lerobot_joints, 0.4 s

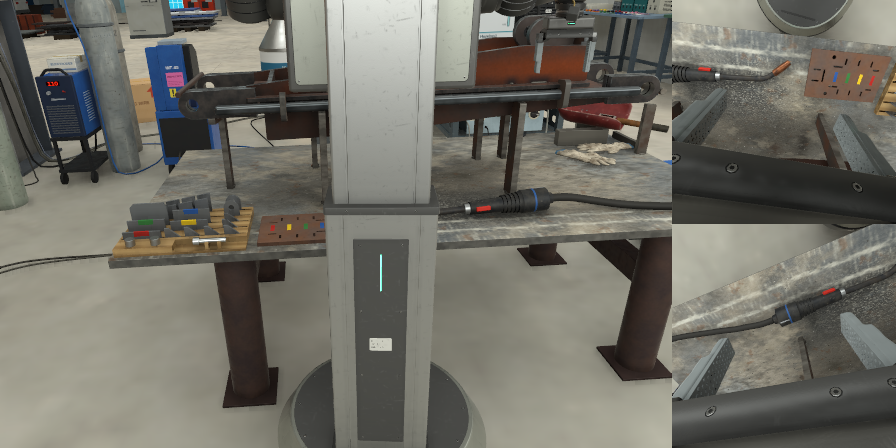R joints 141 72 -135 130 -84 13 143, 356 -462 463, 0 0 -100, 0 100 0, 110. L joints 116 -10 -93 120 -71 18 -138, 313 -47 485, 0 0 -100, 0 100 0, 110. Torso joints 787. Base. Camera -1046 4 678, 90 8 -42, 7 -100 -4
{"right_j1.pos": 140.8, "right_j2.pos": 72.1, "right_j3.pos": -135.5, "right_j4.pos": 130.1, "right_j5.pos": -83.9, "right_j6.pos": 13.0, "right_j7.pos": 142.9, "right_grip.pos": 100, "left_j1.pos": 115.8, "left_j2.pos": -9.5, "left_j3.pos": -92.9, "left_j4.pos": 120.1, "left_j5.pos": -70.5, "left_j6.pos": 18.3, "left_j7.pos": -137.8, "left_grip.pos": 100, "t1.pos": 786.6, "forward.pos": 0.0, "left.pos": 0.0, "turn_left.pos": 0.0}

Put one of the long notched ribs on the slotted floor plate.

{"right_j1.pos": 140.8, "right_j2.pos": 71.7, "right_j3.pos": -135.4, "right_j4.pos": 130.1, "right_j5.pos": -83.8, "right_j6.pos": 13.3, "right_j7.pos": 143.1, "right_grip.pos": 100, "left_j1.pos": 110.7, "left_j2.pos": -5.6, "left_j3.pos": -102.7, "left_j4.pos": 125.5, "left_j5.pos": -66.2, "left_j6.pos": 8.6, "left_j7.pos": -120.8, "left_grip.pos": 64, "t1.pos": 785.4, "forward.pos": 0.0, "left.pos": 0.0, "turn_left.pos": 0.0}
